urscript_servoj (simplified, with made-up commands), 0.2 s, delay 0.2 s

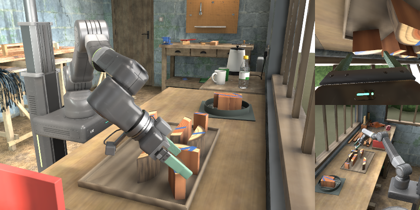R joints 43 68 25 44 76 -80, 702 -458 88, 61 36 -71, -50 86 1, 97. Torso joints 399. Base. Camera 861 -1008 402, -35 89 -29, 93 37 0
servoj([0.7525, 1.1928, 0.4366, 0.7733, 1.3275, -1.4015])
rq_move(30)
set_torso([0.399])
set_base([0.000, 0.000, 0.0000])

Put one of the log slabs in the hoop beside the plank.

servoj([0.7522, 1.2065, 0.4439, 0.7763, 1.3112, -1.4164])
